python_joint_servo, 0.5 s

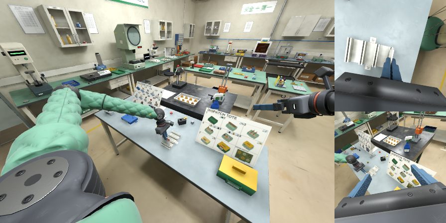R joints 50 29 -25 132 -121 90 17, 673 -60 526, 56 63 -54, 76 -65 4, 110. L joints 85 74 -111 116 -88 56 -54, 608 401 95, -1 -30 -95, -100 1 0, 2. Torso joints 780. Base. Camera 135 54 756, 67 47 -57, 57 -82 0
right.servo_j([0.879, 0.507, -0.443, 2.308, -2.108, 1.562, 0.289])
right.gripper.move(0.110)
left.servo_j([1.475, 1.297, -1.933, 2.017, -1.542, 0.976, -0.938])
left.gripper.move(0.002)
torso.move(0.780)
base.move(0.000, 0.000, 0.000)

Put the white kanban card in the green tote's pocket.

right.servo_j([0.873, 0.509, -0.442, 2.309, -2.109, 1.559, 0.287])
left.servo_j([1.552, 1.312, -1.886, 2.089, -1.508, 1.074, -0.872])
left.gripper.move(0.000)
torso.move(0.782)
